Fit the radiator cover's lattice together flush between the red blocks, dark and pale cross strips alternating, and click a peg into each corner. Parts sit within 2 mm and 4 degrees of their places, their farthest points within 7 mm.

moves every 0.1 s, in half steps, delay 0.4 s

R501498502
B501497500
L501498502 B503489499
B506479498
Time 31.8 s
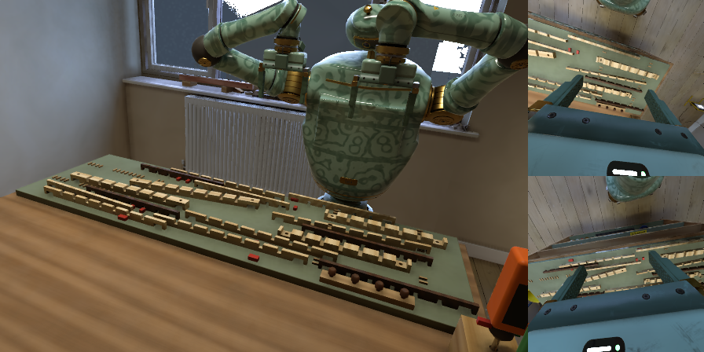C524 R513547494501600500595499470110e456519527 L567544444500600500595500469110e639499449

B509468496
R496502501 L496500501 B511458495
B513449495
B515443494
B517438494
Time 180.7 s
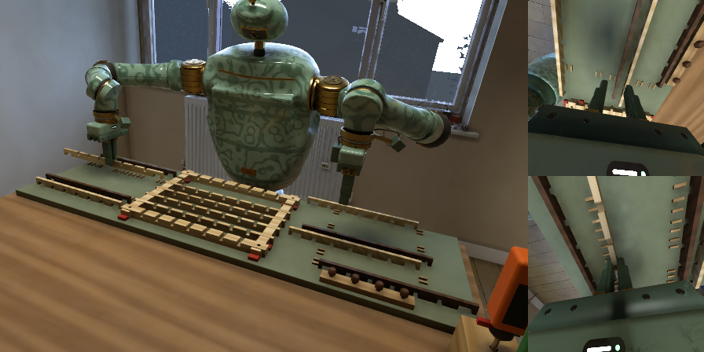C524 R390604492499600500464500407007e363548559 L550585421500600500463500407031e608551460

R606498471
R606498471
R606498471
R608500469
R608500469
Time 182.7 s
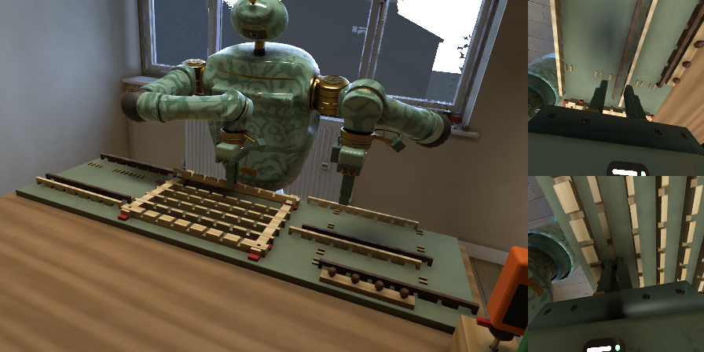C524 R483604465500600500464500407007e415556487 L550585421500600500463500407031e608551460

hold
R500502502
R500506500
R500508500
R500510500
R500510502
R500510502
R500510502
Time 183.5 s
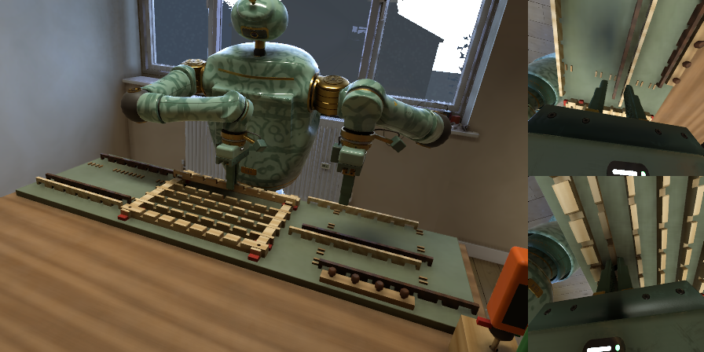C524 R483605465500600500464500407007e415556487 L550585421500600500463500407031e608551460

R500512500
R500512500
R500514500
R500514502
R500514500
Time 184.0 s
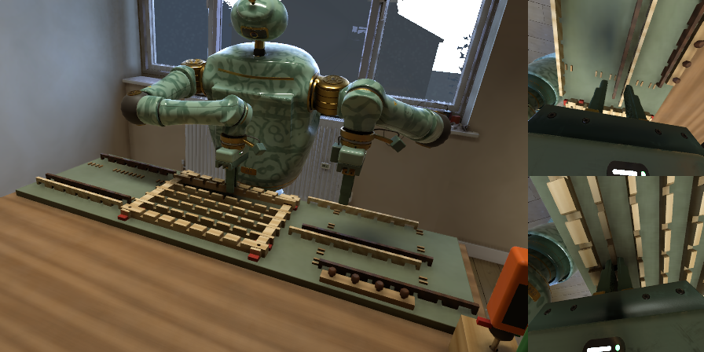C524 R483608465501600499464500407007e415558488 L550585421500600500463500407031e608551460

R500512500
hold
hold
R500506500500500498512
R500504500
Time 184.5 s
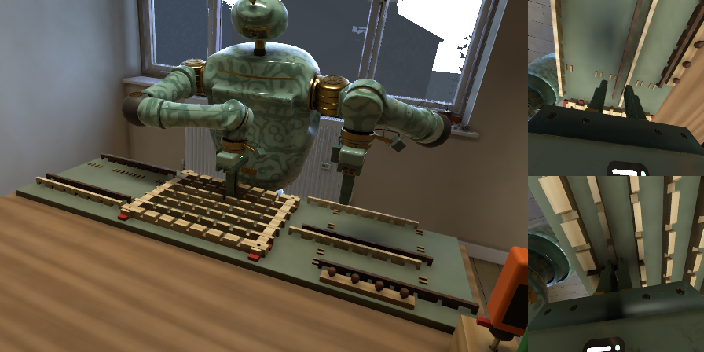C524 R483610465499600500465500407007e415559488 L550585421500600500463500407031e608551460

R500498500
R500490502
R500478502
R497466503
R473456515
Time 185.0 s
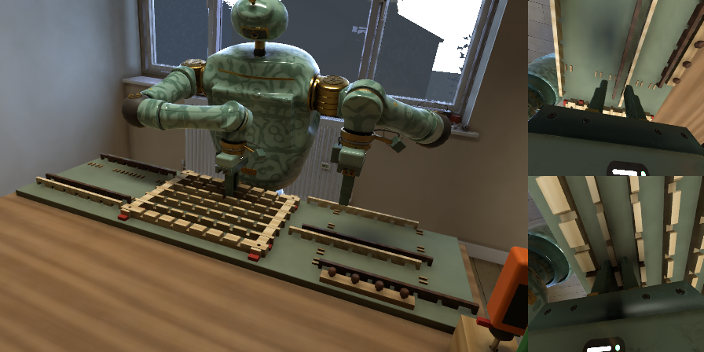C524 R483611464500600500465500406019e415560488 L550585421500600500463500407031e608551460

R443454529500500500503e445480520
R418468541e422490536
R403484549e409494550
R398494552e404496563
R396496553e407496573
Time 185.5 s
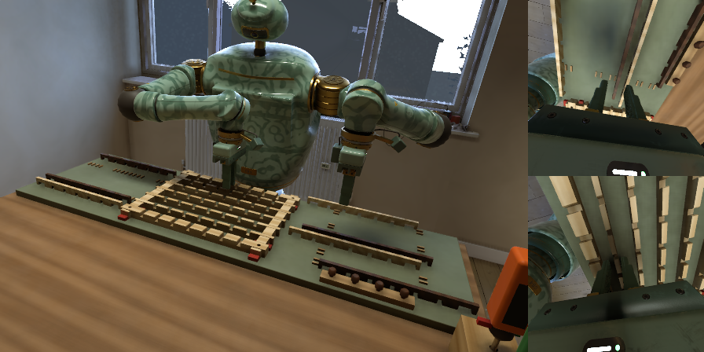C524 R479603467500600499464499407019e412556488 L551585421500600500463500407031e608551460

R396498553e410494584
R396498553e416492593
R398498552
R398498552
R396498553
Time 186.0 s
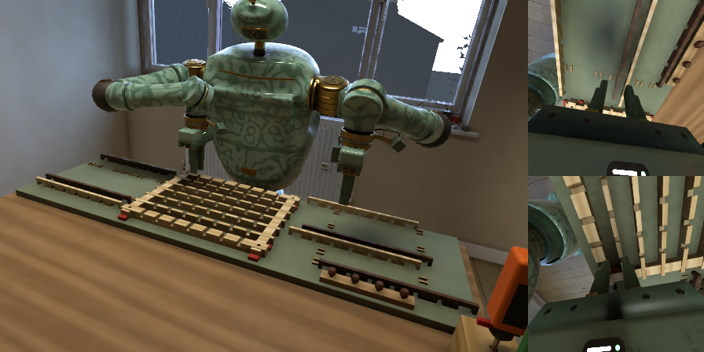C524 R454600479501600499464499407022e389554503 L550585421500600500463500407031e608551460

R396498553
R396498553
R398500552
R403504549
R412512545
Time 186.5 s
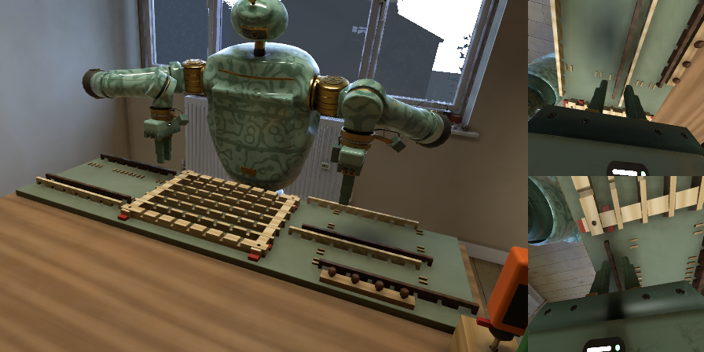C524 R427599493501600499464500407022e369551531 L550585421500600500463500407031e608551460

R438520532
R468524518
R487518505500500502500
hold
hold
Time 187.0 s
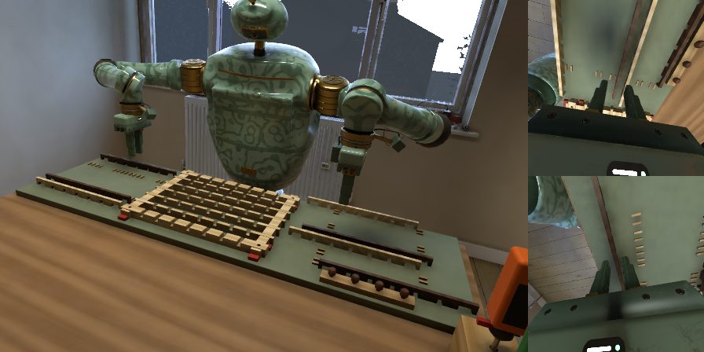C524 R402601505500600500464500407022e363547564 L550585421500600500463500407031e608551460

hold
R500512500
R500526500
R500528502
R502522501
R500514502
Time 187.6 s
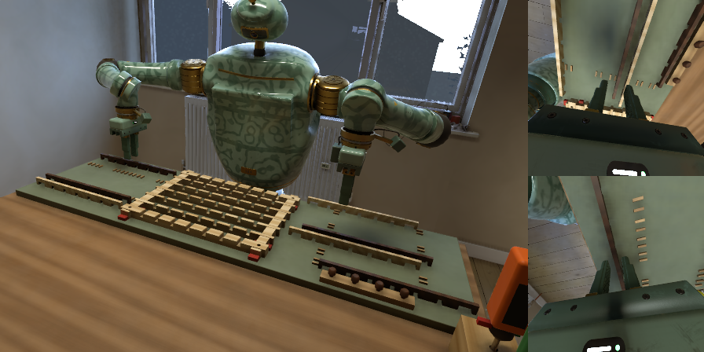C524 R399604507500600500465500406022e364547569 L550585421500600500463500407031e608551460

R500506500
hold
hold
R500498502500500500478
hold
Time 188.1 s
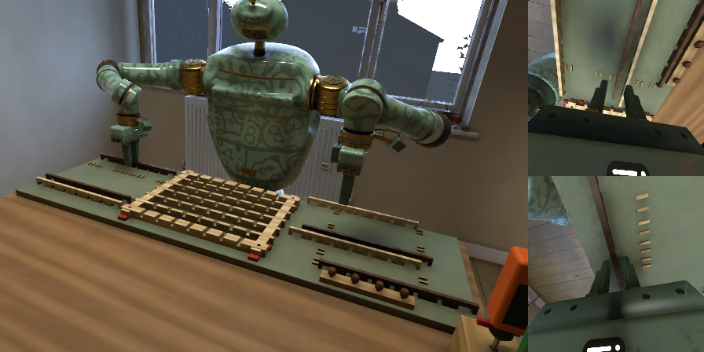C524 R399610507500600500465500406022e364548569 L550585421500600500463500407031e608551460

R500500500
R500500500
R500496500
R500484502
R502470500
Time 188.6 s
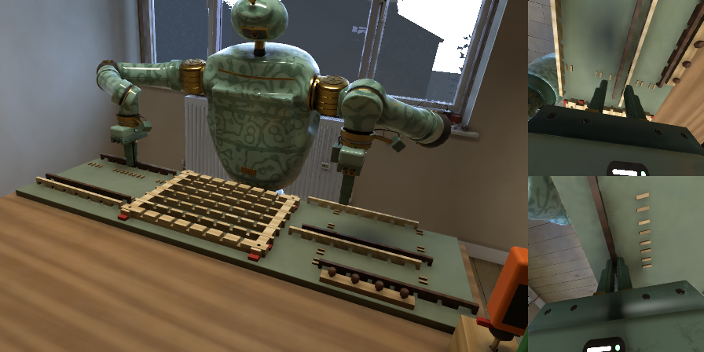C524 R399610507500600500465500406007e364549569 L550585421500600500463500407031e608551460

R511458493500506500500
R521454486500514500500
R534466473500524500500
R548482463500532500500
R555492457500536500500
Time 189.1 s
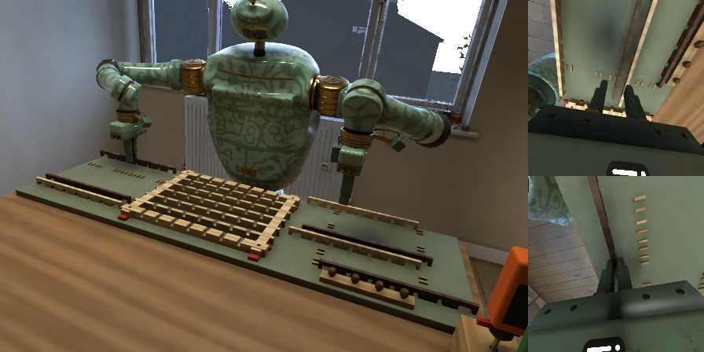C524 R399606506500600500464500407007e364548569 L550585421500600500463500407031e608551460

R557496457500538500500
R555498457500538500500
R556500459500536500500
R556500459498536499500
R555500457498538499500
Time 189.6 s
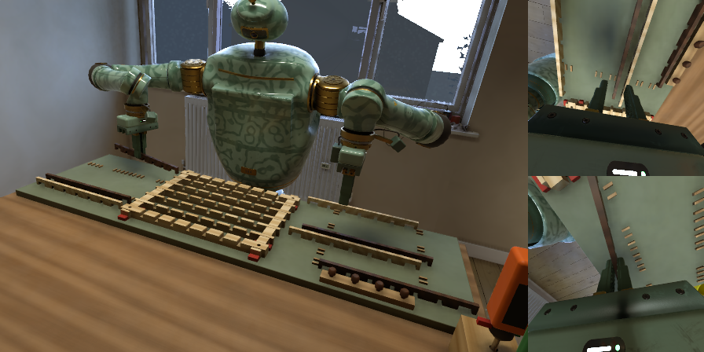C524 R411600497499600500441500419007e363549554 L550585421500600500463500407031e608551460

R555498457500538500500
R557498457500536500500
R555498457498536500500
R556498459498536500500
R556498459498538499500
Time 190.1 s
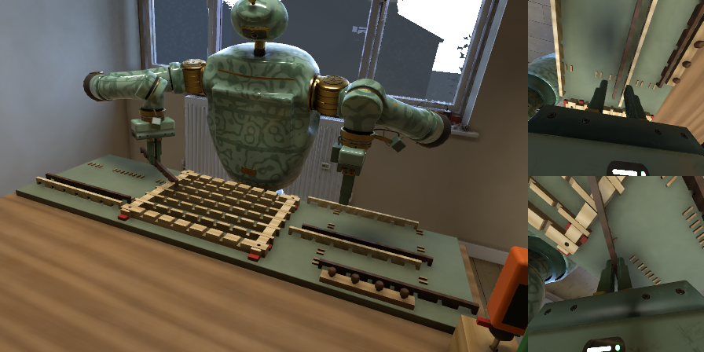C524 R425600486500600500417500444007e369554533 L550585421500600500463500407031e608551460

R556500459500538498500
R556500459500536500500
R556498459500536500500e548500447
R556498459498536500500e548494451
R555498457498538500500e550496454
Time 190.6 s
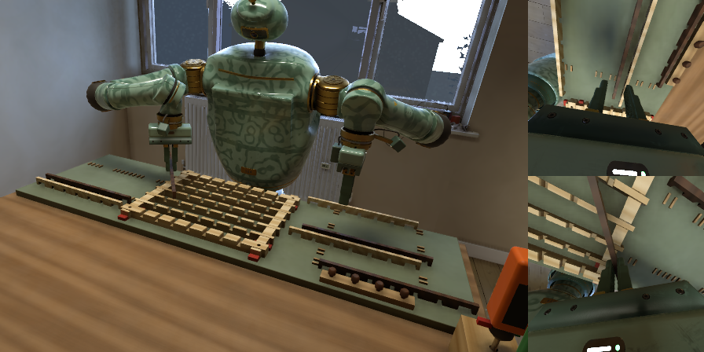C524 R440600475500600500403500475007e379557514 L550585421500600500463500407031e608551460

R555500457498538500500e551492458
R554500460500536498500e550492463
R552504462500534498500
R547510466498532500500
R533518475498522500500e532502482
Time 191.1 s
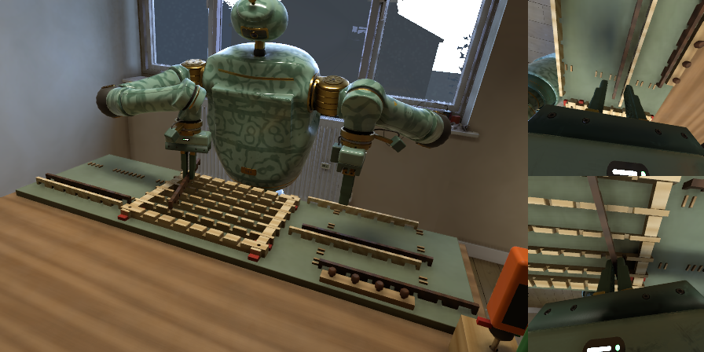C524 R455600463499600500400499509007e393558500 L550585421500600500463500407031e608551460

R519522487498512500500e516502492
R507514494
hold
R500500500500500498500
hold
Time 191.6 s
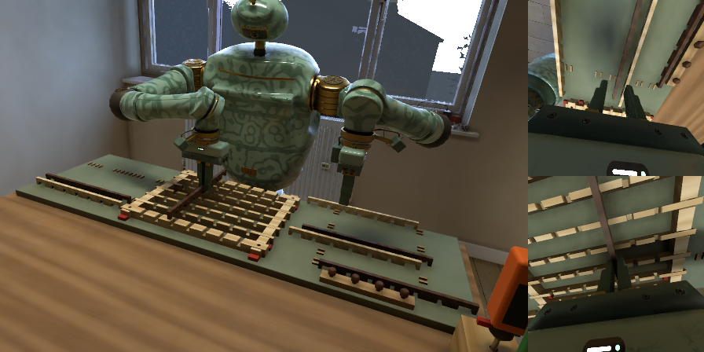C524 R466603454499600500406499535007e405557492 L550585421500600500463500407031e608551460

hold
hold
R500500502
R502502501
R502506501
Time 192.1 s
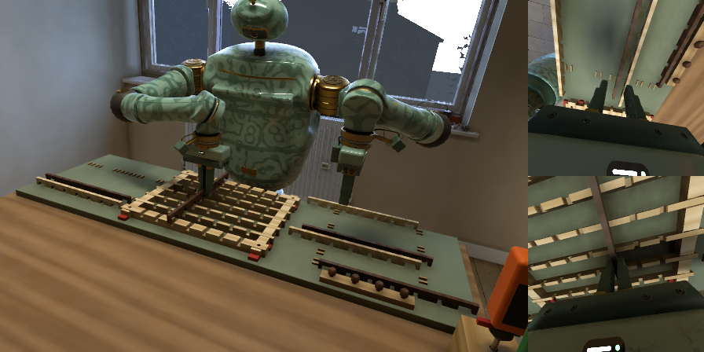C524 R467605454500600500407500536007e406558492 L550585421500600500463500407031e608551460

R500510502
R500510502
R500510502
R500512502
R500514500
R500514500
R500514502
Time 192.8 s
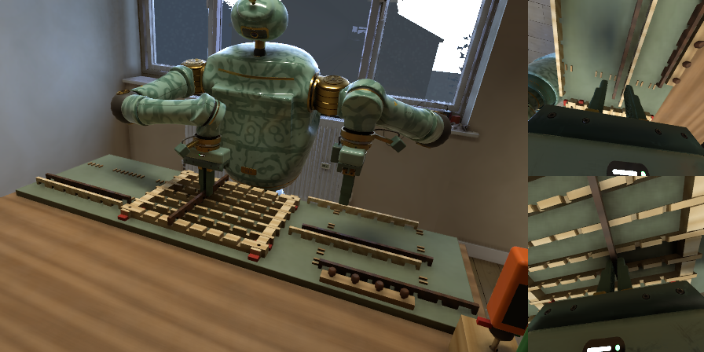C524 R467606454500600499407500536007e406559492 L550585421500600500463500407031e608551460

R499512502
R499512502
R499512502
R500512502
hold
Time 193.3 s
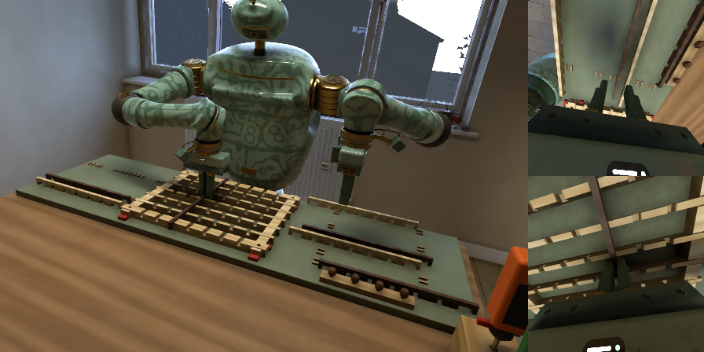C524 R467610454500600499407500536007e406561492 L550585421500600500463500407031e608551460

hold
R500506502502500501512
R500504502
R500500500500500500500
R500492500 L500498502
R500478502
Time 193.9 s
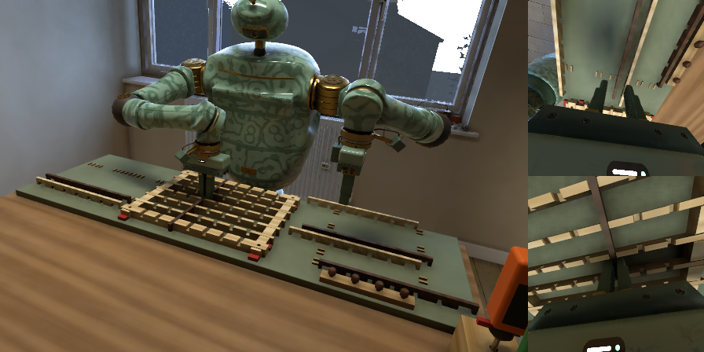C524 R467610454500600499407500536007e406562492 L550585421500600500463500407031e608551460

R496464501500498500500
R479454499500488500500
R458454498500476500503
R442468498500468500500
R433486496500464500500
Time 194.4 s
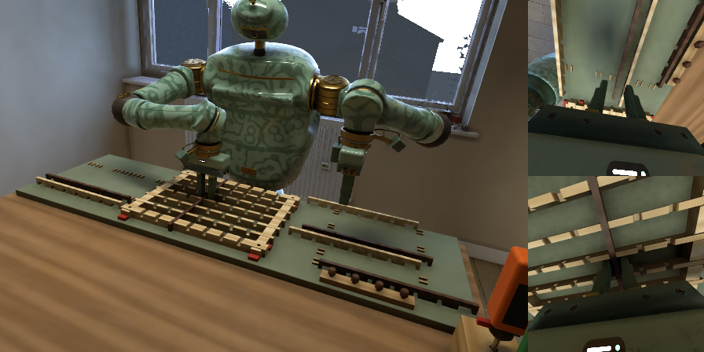C524 R467609454500600499407500536019e406561492 L550585421500600500463500407031e608551460

R431496497502462500500
R431496497500460500500
R431496497500460500500
R431498497500460500500
R431498497500462500500
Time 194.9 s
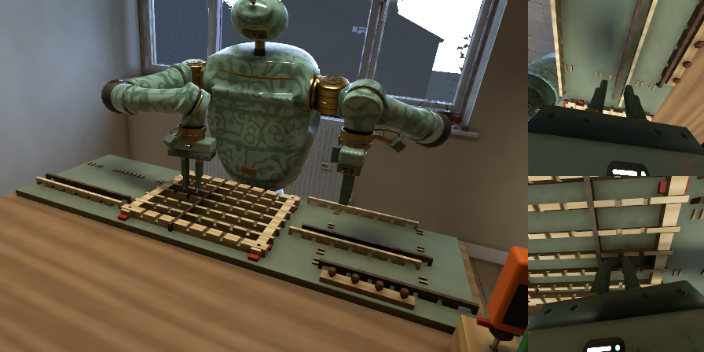C524 R456601453500600499401500515022e398553496 L550585421500600500463500407031e608551460

R431498497500462500500
R431498497500462502500
R433498496500460502500
R433498496500460500500e474494529
R431496497500460500500
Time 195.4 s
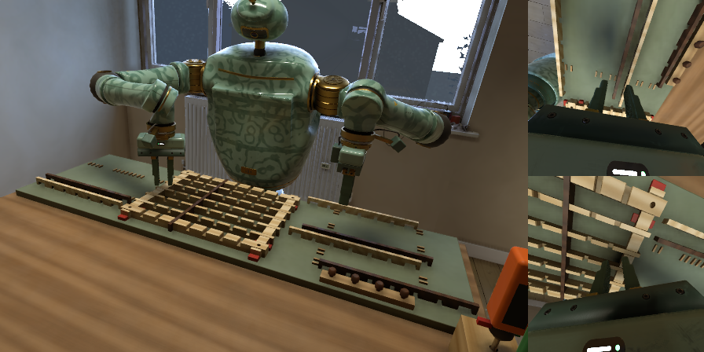C524 R437600452500600500402500479022e387548504 L550585421500600500463500407031e608551460

R431498497500462500500
R431498495500462500500
R433498496500460500500
R433496496498460500500
R431498497498460500500
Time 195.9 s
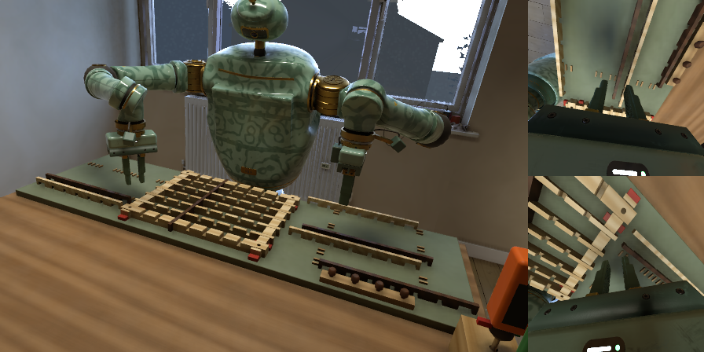C524 R419600451500600500416500446022e380545511 L550585421500600500463500407031e608551460

R431498497500462502500
R435504498500464502500
R442510498500466500500
R458520498500474500500
R477524500500486500500
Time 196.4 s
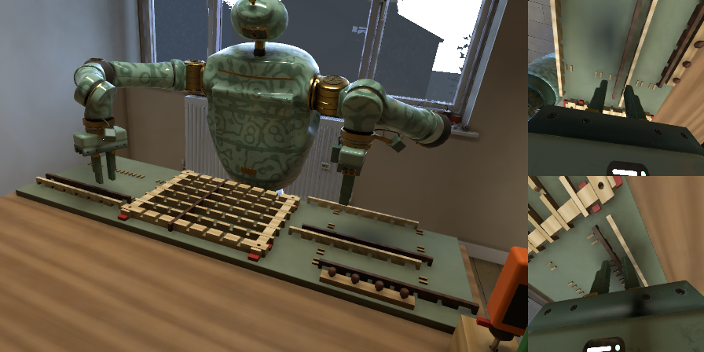C524 R401600450500600500441500419022e376542518 L550585421500600500463500407031e608551460

R492518500
hold
hold
hold
R502512501
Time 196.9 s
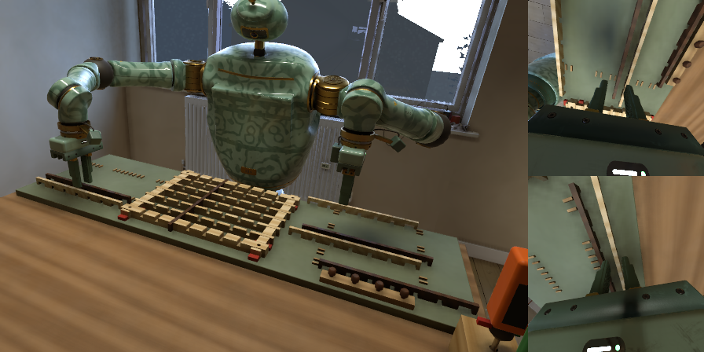C524 R388603450499600501463500407022e374542520 L550585421500600500463500407031e608551460

R500526502
R500530502
R500524502
R500512500
R500504500
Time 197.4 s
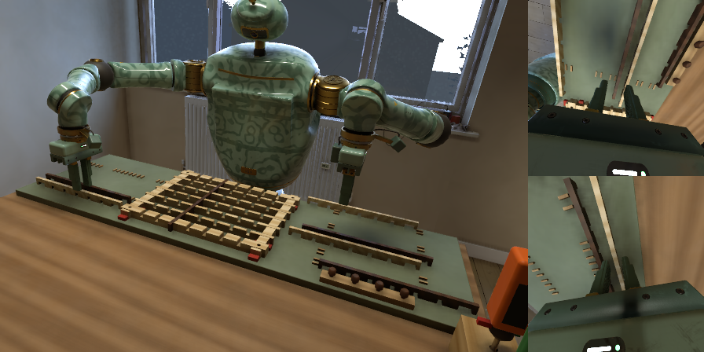C524 R388606450499600501463500407022e374543520 L550585421500600500463500407031e608551460

hold
hold
R500500502500500500478
hold
hold
hold
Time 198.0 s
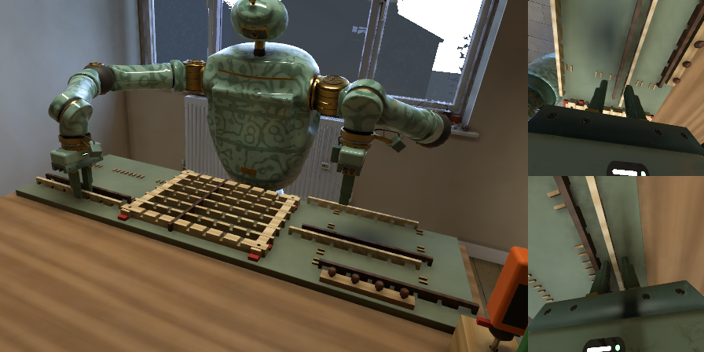C524 R387611450499600500463500407022e374546520 L550585421500600500463500407031e608551460

R500496502
R500482502
R502464501
R513454501498508500500
R525452500500518500500
R541466500500528500500
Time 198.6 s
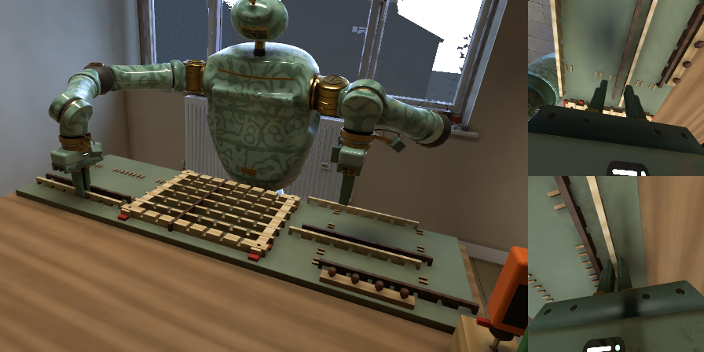C524 R387611450499600501463500407007e374546520 L550585421500600500463500407031e608551460

R553484499500534500500
R558496500500538500500
R558498500500540500500
R558498500500540500500
R558498500500540500500
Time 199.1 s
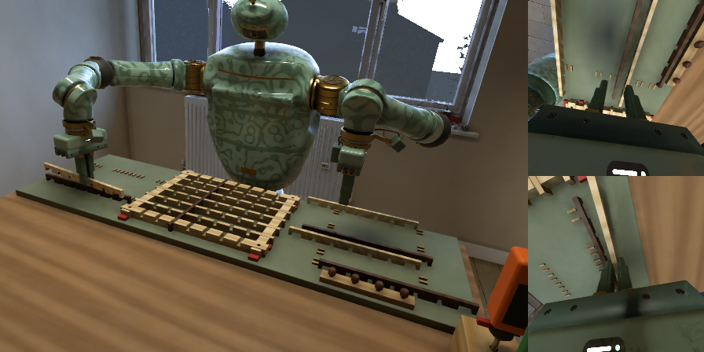C524 R392601450499600500452500412007e375541519 L550585421500600500463500407031e608551460

R558498500500540500500
R558498500500540498500
R560498501500538498500
R558500502500540500500
R558498500500540500500
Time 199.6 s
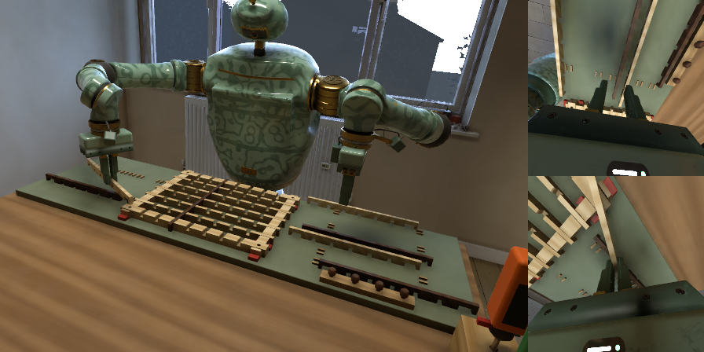C524 R408600449499600500424499435007e378543514 L550585421500600500463500407031e608551460

R558500500500540500500
R558498500500540500500
R558498500500540500500
R558498502500538500500e529520474
R558500502500538500500
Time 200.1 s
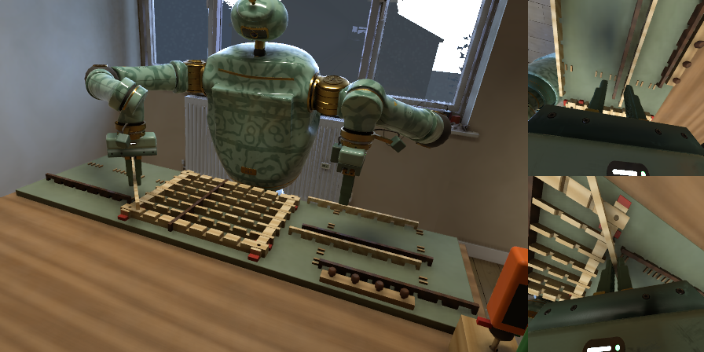C524 R423600449499600500406499466007e383545508 L550585421500600500463500407031e608551460

R558500500500540500500
R558500500500540500500
R556502500500538498500
R550508502500534498500
R535518501500526500500
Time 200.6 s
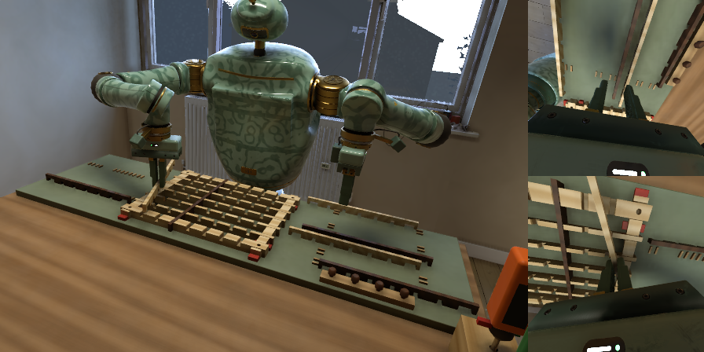C524 R438600448499600500400499502007e390550501 L550585421500600500463500407031e608551460

R523524500500516500500
R511518501
hold
hold
hold
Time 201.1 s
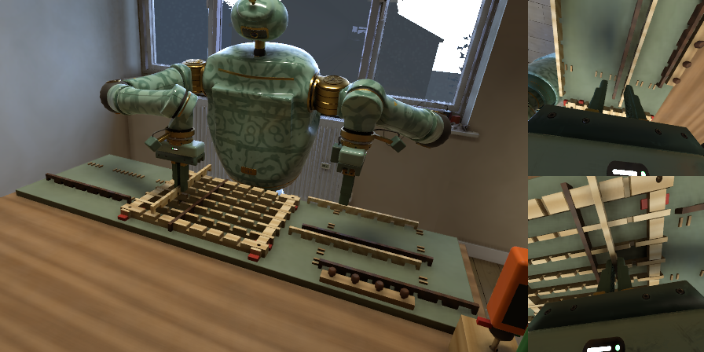C524 R452602448500600500406500533007e398554496 L550585421500600500463500407031e608551460

hold
R500500500
R500502500
R500506502
R500510502
R500512502
R500510500
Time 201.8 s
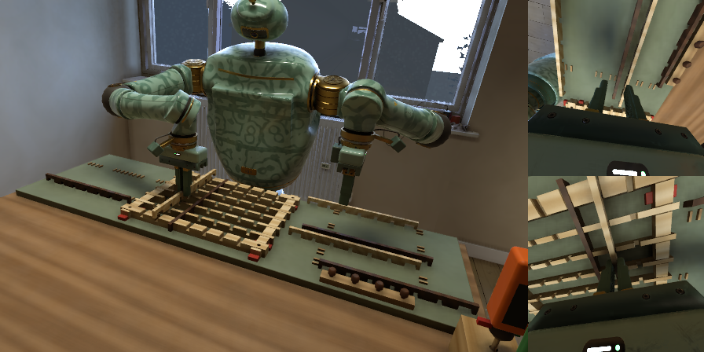C524 R453605448500600500407500536007e399556495 L550585421500600500463500407031e608551460

R500512502
R500512502
R499514502
R500512500
R500514500
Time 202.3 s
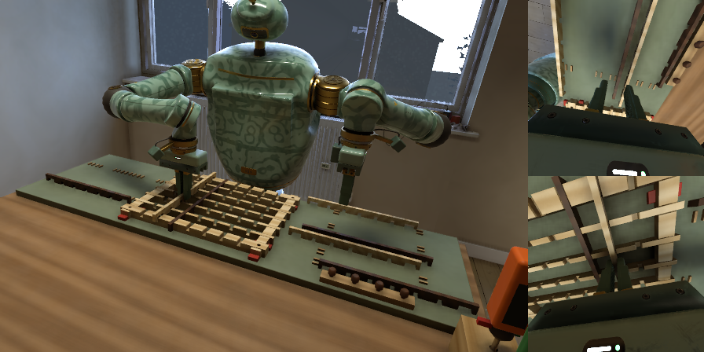C524 R453607448500600500407500536007e399557496 L550585421500600500463500407031e608551460

R500514502
R499514502
R499512502
hold
hold
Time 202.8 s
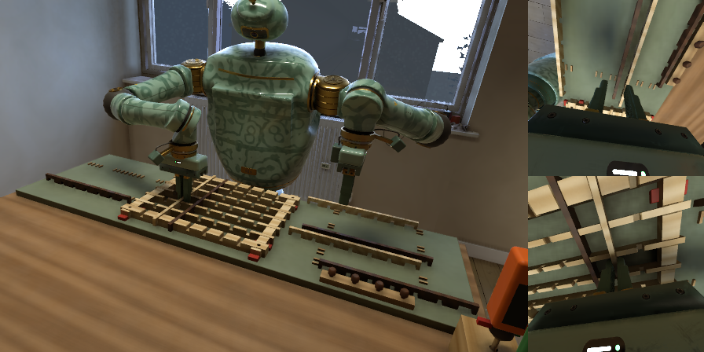C524 R453610448500600500407500536007e399559496 L550585421500600500463500407031e608551460

R500506502502500501512
R500504502
R500498500500500500500
R500490502
R500478502
R496466501
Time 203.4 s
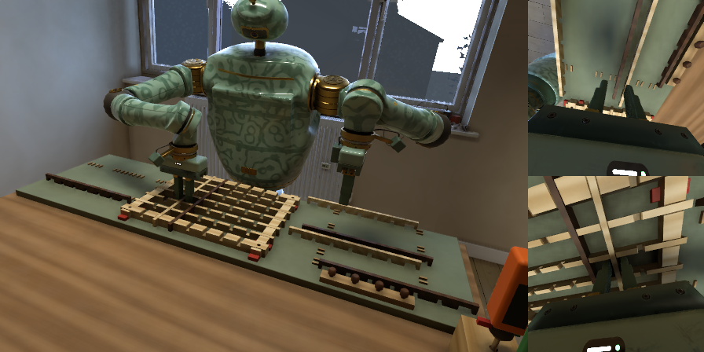C524 R453611448499600500406499535019e399559496 L550585421500600500463500407031e608551460

R482454502500488500500
R466452504500476500503
R454468507500468500500
R449486509500462500500
R446496507500460500500
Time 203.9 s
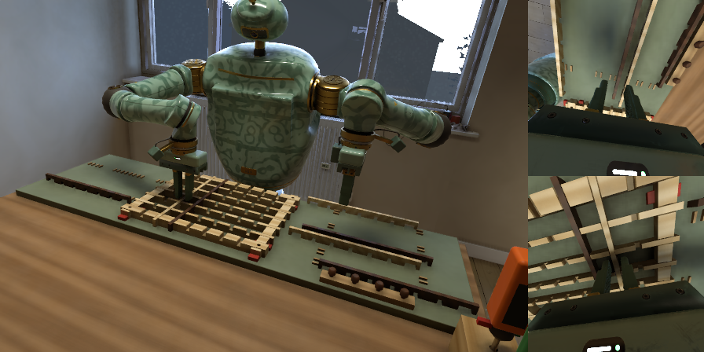C524 R452606448500600500406500535019e399557496 L550585421500600500463500407031e608551460

R446498507500460500500
R446498507500462500500
R446498507500462500500
R445498510500460502500
R444496508500460502500
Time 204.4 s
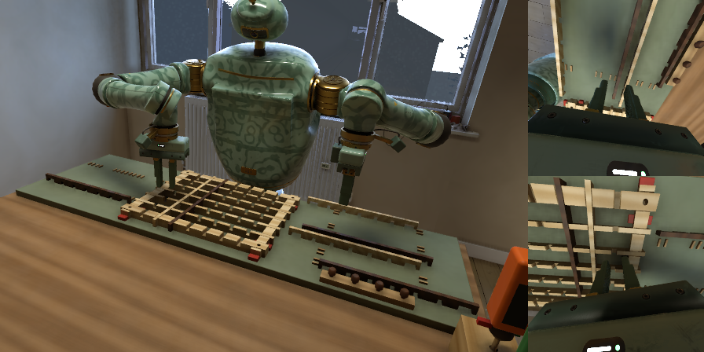C524 R440601450500600499400500503022e391550501 L550585421500600500463500407031e608551460

R446496507502462500500e476494527
R446498507500462500500
R446498507500460500500
R446496507500460500500
R447498509500462500500
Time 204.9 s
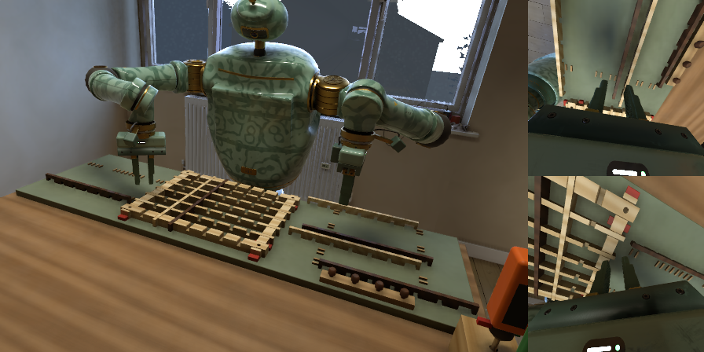C524 R425600452499600500405499468022e383546508 L550585421500600500463500407031e608551460

R447500509500462500500
R444498508500460500500
R444496508500460502500
R446496507500460502500
R449498509500460500500
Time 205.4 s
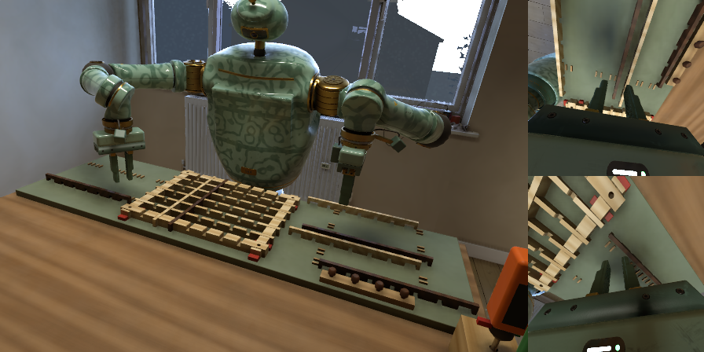C524 R411600454500600500423500437022e377544516 L550585421500600500463500407031e608551460

R449504509500462500500
R452510508500466500500
R466520504500476500500
R482526502500488500500
R494518501
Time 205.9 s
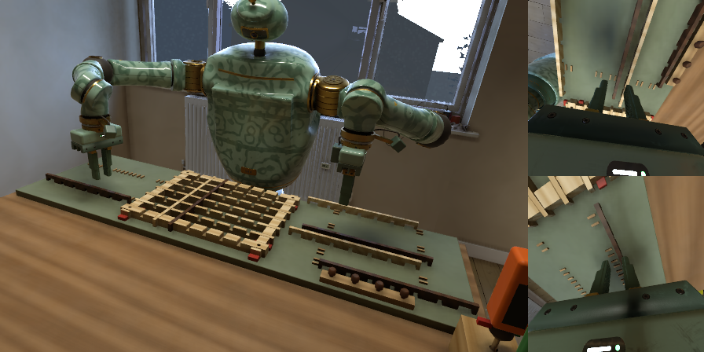C524 R397600456500600500450500413022e372541523 L550585421500600500463500407031e608551460

R499506502
hold
hold
R500512500
R500526500500498500500
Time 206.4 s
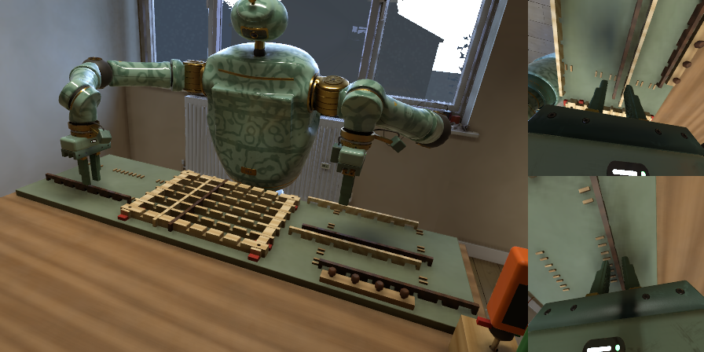C524 R390604457499600500464500407022e371542526 L550585421500600500463500407031e608551460

R500530502
R500522502
R500512502
R500504500
hold
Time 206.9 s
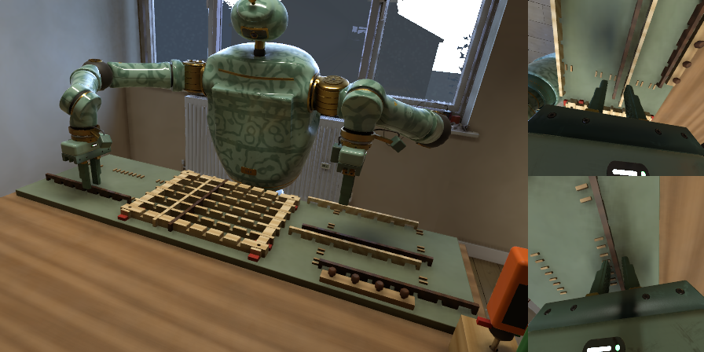C524 R390608457499600501465500406022e371544526 L550585421500600500463500407031e608551460

hold
R500500502500500500478
hold
hold
R500498500
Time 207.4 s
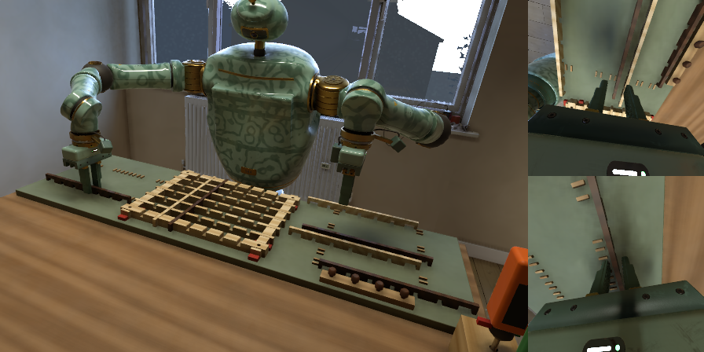C524 R390611457499600500465500406022e371545525 L550585421500600500463500407031e608551460

R500496500
R500484500
R502468501498502500500
R509456502498506500500
R516452500500514500500
R528464497502524500500
